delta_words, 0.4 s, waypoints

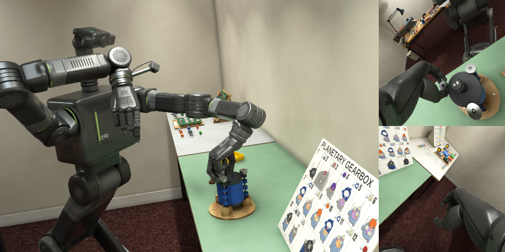R -182 275 1063, 0 100 0, 21 0 -98, 21, tips 15 22 124, 15 72 126, 6 44 74, -10 40 66, -22 39 59. L 50 488 1210, 0 100 -1, 99 0 11, 19, tips 16 -29 124, 24 -62 125, 7 -64 125, -10 -43 56, -22 -42 51. Base. Camera 628, -3 24 97, 99 12 0

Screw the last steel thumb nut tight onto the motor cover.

R near 1 close 1t500500500i500499500m500500500r500500500l500499499 L left 1 near 2 ccw 7 close 1t500501500i500499500m500499500r500500500l501501501 B500500500
